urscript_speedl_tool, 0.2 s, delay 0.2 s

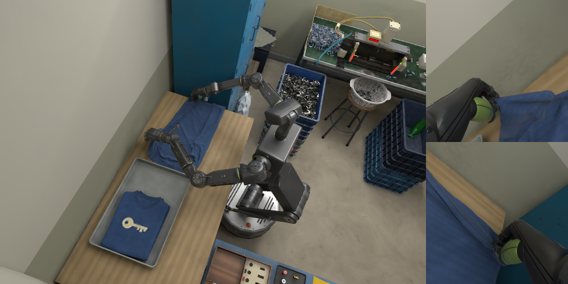R 24 1648 1402, -10 99 5, -92 -12 36, 0, tips 15 49 120, 17 60 126, 4 54 124, -13 51 122, -28 53 110. L -250 1570 1009, -33 93 18, 81 38 -44, 0, tips 16 -48 121, 20 -61 126, 4 -57 124, -12 -53 122, -28 -55 109. Base. Camera 2490, 8 84 53, 100 -9 0

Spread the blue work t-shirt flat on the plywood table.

speedl(in_tool([0.000, 0.027, 0.027, 0.03, 0.00, 0.00]), a=5) # right
rq_move(255) # right
set_thumb([0.000, 0.000, 0.000]) # right
set_index([0.000, 0.000, 0.000]) # right
set_middle([0.000, 0.000, 0.000]) # right
set_ring([0.000, 0.000, 0.000]) # right
set_little([0.000, 0.000, 0.000]) # right
speedl(in_tool([-0.003, -0.020, 0.037, -0.03, 0.00, 0.00]), a=5) # left
rq_move(255) # left
set_thumb([0.000, 0.000, 0.000]) # left
set_index([0.000, 0.000, 0.000]) # left
set_middle([0.000, 0.000, 0.000]) # left
set_ring([0.000, 0.000, 0.000]) # left
set_little([0.000, 0.000, 0.000]) # left
set_base([0.008, 0.001, 0.00])
